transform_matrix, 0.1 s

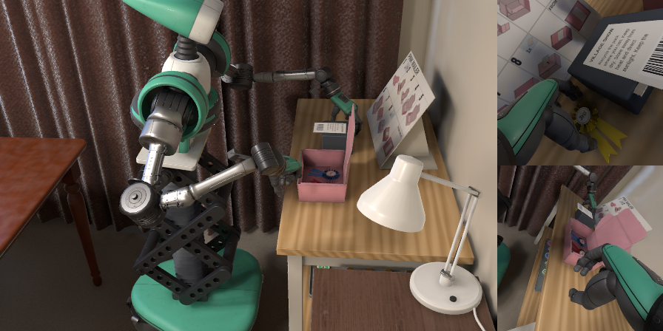R 359 -275 939, 6 17 -98, 31 93 18, 31, tips 15 24 124, 24 70 125, 6 70 125, -10 40 66, -22 39 59. L 544 318 815, 0 0 -100, -86 51 0, 81, tips 15 1 124, 24 -95 126, 6 -95 125, -10 -40 66, -22 -39 59. Base. Camera 475 -1549 1798, -14 84 -52, 99 13 -5
right matrix: -0.948 0.312 0.064 0.359 0.318 0.933 0.165 -0.275 -0.008 0.177 -0.984 0.939; gripper: 0.031; thumb: 0.015 0.024 0.124; index: 0.024 0.070 0.125; middle: 0.006 0.070 0.125; ring: -0.010 0.040 0.066; little: -0.022 0.039 0.059
left matrix: -0.506 -0.862 -0.001 0.544 -0.862 0.506 0.003 0.318 -0.002 0.002 -1.000 0.815; gripper: 0.081; thumb: 0.015 0.001 0.124; index: 0.024 -0.095 0.126; middle: 0.006 -0.095 0.125; ring: -0.010 -0.040 0.066; little: -0.022 -0.039 0.059
base: 0.000 0.000 0.000

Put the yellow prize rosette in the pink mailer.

right matrix: -0.948 0.312 0.064 0.359 0.318 0.934 0.165 -0.275 -0.008 0.177 -0.984 0.939; little: -0.021 0.039 0.059
left matrix: -0.506 -0.862 -0.002 0.544 -0.862 0.506 0.002 0.318 -0.001 0.003 -1.000 0.815; gripper: 0.071; thumb: 0.015 -0.005 0.124; index: 0.024 -0.091 0.126; middle: 0.006 -0.090 0.125; ring: -0.010 -0.041 0.066; little: -0.021 -0.040 0.059
